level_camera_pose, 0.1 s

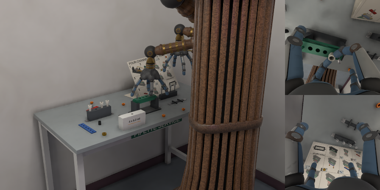R 258 707 2421, 0 100 0, -97 0 -23, 195, tips 0 -110 179, 109 0 179, 0 109 179, -109 0 179. L 40 795 2137, -3 100 1, -14 -2 99, 15, tips 0 17 162, 116 0 177, 0 -18 162, -117 0 176. Base. Camera 909, 0 35 94, 100 1 0
R564677855500600500403500477195t500500500i500500500m500500500r500500500 L510699784497600501486498599015t500500500i500500500m500500500r500500500 B500500500

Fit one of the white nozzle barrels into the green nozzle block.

L510701784497600502486498599001t500494496i501500500m500510493
